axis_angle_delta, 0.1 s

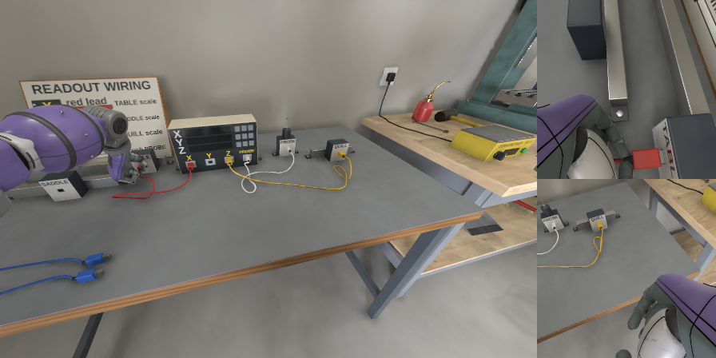R 439 -281 253, -25 56 -79, 88 -21 -43, 15, tips 17 26 107, 17 68 108, 6 44 75, -10 40 66. L 656 530 25, 63 -17 -76, 51 -65 57, 0, tips 17 -35 106, 19 -52 108, 6 -43 71, -10 -40 63. Base. Camera 204 16 382, 80 15 -58, 19 -98 0

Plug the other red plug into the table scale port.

right position: 0.0 0.0 0.0; thumb: 0.0 -0.1 0.0; index: 0.0 0.1 0.0; middle: 0.0 0.0 0.0; ring: 0.0 0.0 0.0
left position: 0.6 0.2 0.1; gripper: 0.0; thumb: 0.1 -0.8 -0.3; index: 0.1 0.7 -0.4; middle: 0.0 0.0 -0.2; ring: 0.0 0.0 -0.2
base: 0.0 0.0 0.0
